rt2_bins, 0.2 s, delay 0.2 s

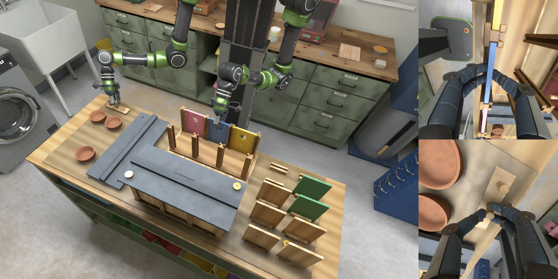R 402 -523 57, 0 0 -100, -87 -50 0, 5, tips 0 -11 145, 12 12 147, -12 10 145. L 391 68 171, 0 0 -100, 100 0 0, 1, tips 0 11 144, 12 -8 145, -12 -8 145. Base. Camera 1062 286 936, -58 -23 -78, -41 91 4

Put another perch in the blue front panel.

0 128 128 139 126 130 130 255 128 129 128 128 128 128 128 127 127 128 128 128 128 128 128 255 128 128 128 128 128 128 128 128 128 128 128 128
